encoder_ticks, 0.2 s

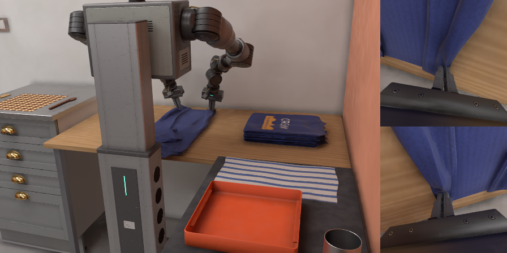R joints 64 15 -87 60 -51 -24 123, 651 -115 30, 32 16 -93, -3 99 16, 3. L joints 67 9 -93 53 -48 -17 125, 665 84 30, 32 -18 -93, 4 98 -18, 4. Torso joints 842. Base. Camera -1286 -639 628, 89 30 -33, 31 -95 -4
2777,2216,1057,2727,1464,1781,3449,3,2809,2153,987,2647,1498,1849,3473,4,842,0,0,2048

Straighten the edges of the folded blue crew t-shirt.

2779,2213,1055,2721,1460,1778,3447,14,2813,2141,981,2632,1484,1840,3473,14,842,0,0,2048
